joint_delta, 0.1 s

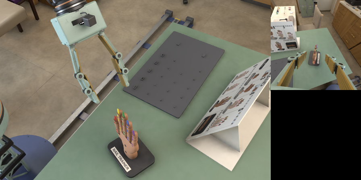R joints -41 25 138 87 -30 -29, 586 256 319, 54 -20 -82, -37 -93 -1, 90. Torso joints 235. Base. Camera 972 -135 968, -37 51 -78, 84 55 -5

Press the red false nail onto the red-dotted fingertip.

R509495491532511455500 B500500500
